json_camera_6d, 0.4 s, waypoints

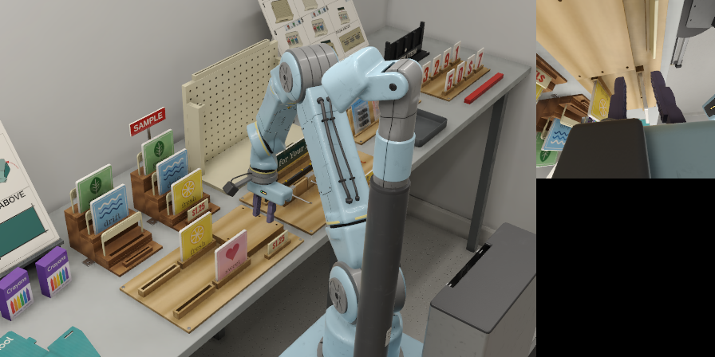R -23 79 1792, -10 89 45, 78 35 -52, 30. Base. Camera 2017, 1 -83 -55
{"arm": {"position": [-0.023, 0.079, 1.792], "rotation": [0.619, -0.301, 0.726, 0.779, 0.351, -0.519], "gripper": 0.030}, "base": [0.000, 0.000, 0.000]}

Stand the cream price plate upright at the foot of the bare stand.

{"arm": {"position": [0.018, 0.115, 1.813], "rotation": [0.618, -0.293, 0.729, 0.780, 0.348, -0.521], "gripper": 0.030}, "base": [0.000, 0.000, 0.000]}
